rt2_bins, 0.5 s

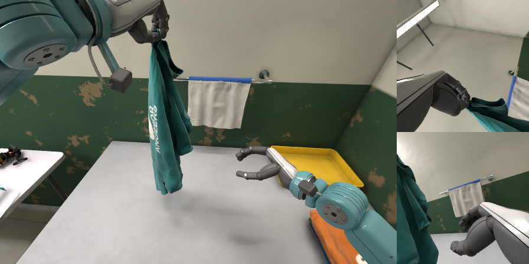R 499 -76 268, 17 89 -42, 97 -7 25, 39, tips 15 20 125, 21 74 126, 4 73 126. L 531 131 580, 84 0 -54, -48 48 -74, 0, tips 15 -45 121, 23 -55 125, 4 -54 123. Base. Head 6 36. Camera 147 9 624, 81 8 -58, 10 -99 0

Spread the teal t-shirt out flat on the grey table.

0 140 162 139 178 150 134 152 128 128 128 128 128 128 128 128 128 128 128 128 128 128 128 255 128 128 128 128 128 128 128 128 128 128 128 128 128 128
